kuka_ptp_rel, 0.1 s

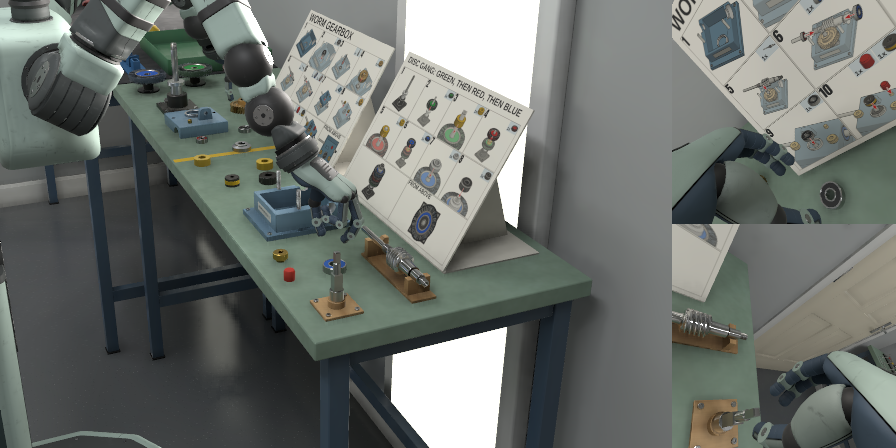R joints 146 2 -48 127 -17 10 12, 393 -470 130, -1 0 -100, 70 -71 -1, 26, tips 13 20 105, 20 59 106, 5 59 105, -8 34 56. L joints 131 57 39 105 53 17 -26, 534 372 97, 0 -1 -100, -93 -37 0, 44, tips 12 -11 105, 20 -67 105, 5 -68 105, -9 -34 55. Torso joints 755. Base. Camera -105 -1570 695, 38 83 -42, 91 -41 1

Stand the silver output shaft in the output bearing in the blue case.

R: GRIP(26.2)
L: PTP_REL {A1 -0.16, A2 0.98, A3 -0.91, A4 -3.84, A5 -1.00, A6 -1.57, A7 -2.49}
L: GRIP(44.4)
